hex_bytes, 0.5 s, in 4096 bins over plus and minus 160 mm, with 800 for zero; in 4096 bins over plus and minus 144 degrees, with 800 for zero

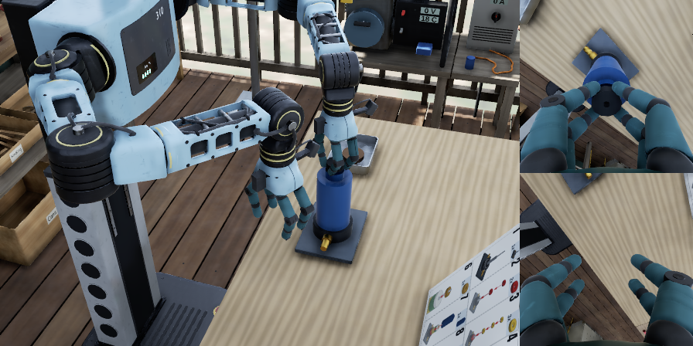R 4 764 836, 0 100 0, 65 0 -76, 60, tips 19 -38 131, 19 38 131, -19 38 131, -19 -38 131. L 127 810 1051, 0 100 0, 42 0 -91, 13, tips 19 14 130, 19 -15 131, -19 -15 131, -19 16 131. Base. Camera 1017, -2 62 78, 100 4 0

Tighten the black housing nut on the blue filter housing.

80080080080080080076480080080080080080080080080080080080080180180A8028006F0B4F8088B68177FA7088327FA7148327FA8F2830800800800
